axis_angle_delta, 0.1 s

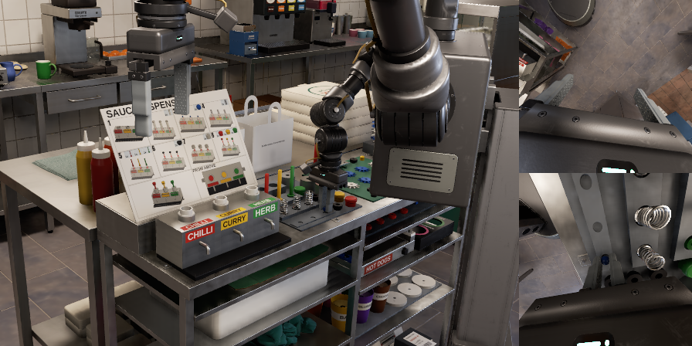R 318 -437 24, 0 0 -100, 87 -49 0, 15. L 387 501 523, 0 0 -100, 0 100 0, 110. Base. Camera 23 1252 746, 27 -90 -34, -95 -30 3

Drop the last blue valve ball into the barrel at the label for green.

right position: 1.7 2.1 3.2; rotation: -0.02 -0.65 0.76 0.1; gripper: 1.2
left position: 0.0 0.0 0.0; rotation: 0.10 -0.57 -0.81 0.1
base: 0.0 0.0 0.0
